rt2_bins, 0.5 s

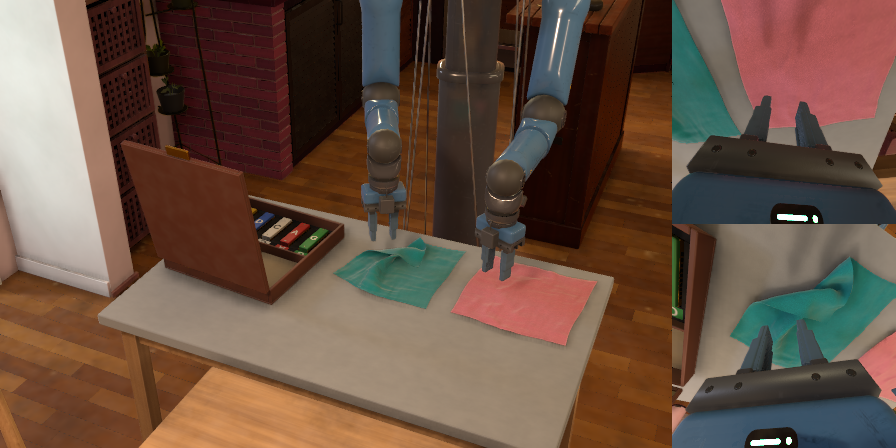R 407 -165 863, 0 -1 -100, -32 95 -1, 36. L 515 97 861, 0 0 -100, 60 80 0, 36. Base. Camera 2028 47 1875, -84 -17 -52, -18 98 -2

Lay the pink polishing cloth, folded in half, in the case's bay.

0 145 195 123 128 128 200 157 131 163 125 128 127 56 157 128 128 128
